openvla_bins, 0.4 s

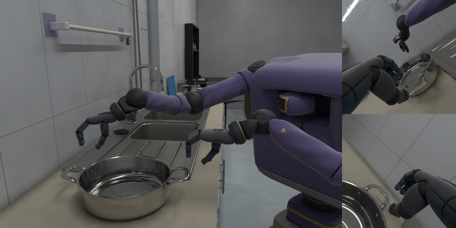R -255 91 849, -31 95 7, -93 -29 -23, 34, tips 17 15 105, 26 65 107, 7 65 107. L 75 119 765, -47 84 28, 88 46 10, 34, tips 17 -15 105, 26 -65 106, 7 -65 106. Camera 437, -2 -97 -23

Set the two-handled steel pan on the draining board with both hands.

120 143 117 140 131 143 106 128 128 128 128 128 128 128 128 128 121 137 132 118 134 130 107 128 128 128 128 128 128 128 128 128
